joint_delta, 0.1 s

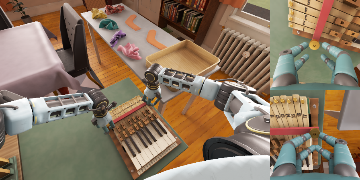R joints 38 47 -57 86 60 -84 114, 453 -289 84, -9 -1 -100, 14 -99 0, 17, tips 17 -17 130, 19 16 130, -19 5 127, -19 -5 127. L joints 81 3 -120 75 -91 63 -79, 424 -1 85, -4 7 -100, -90 -44 0, 34, tips 19 25 131, 19 -25 131, -19 -24 131, -19 24 131. Torso joints 837. Base. Camera 119 -34 730, 56 -25 -79, -41 -91 0

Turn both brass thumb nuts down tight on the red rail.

R504494500494499501498485t502521491i497466479m500479486r500521486 L497505503503500497612501t500500500i500500500 B500500500
